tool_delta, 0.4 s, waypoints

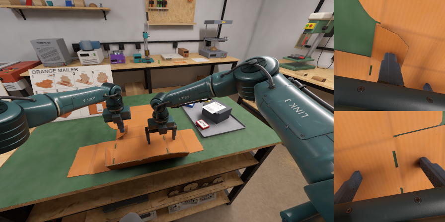R -26 456 413, 0 100 1, 97 0 23, 110. L -220 427 448, 0 100 0, 97 0 23, 0. Base. Camera 471, 0 58 82, 100 0 0

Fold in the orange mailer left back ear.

R497500514500499499501 L502507519500500500500 B500500500
